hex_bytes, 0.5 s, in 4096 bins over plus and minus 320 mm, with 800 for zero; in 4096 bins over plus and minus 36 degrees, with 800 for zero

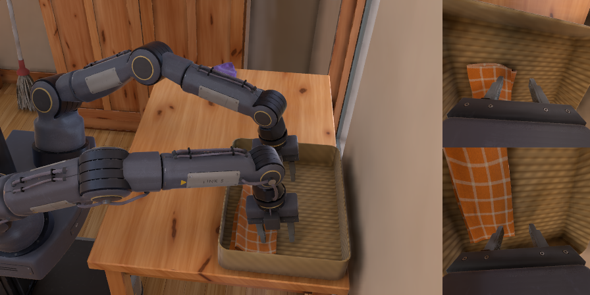R 140 898 697, 20 98 -2, 98 -20 -9, 55. L 163 895 888, 20 98 -2, 98 -20 -9, 55. Base. Camera 1742, 1 67 75, 100 -1 0

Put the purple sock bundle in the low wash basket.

7E880B61E73B7EC7FB77B8D583762C71889198D7F0800800800
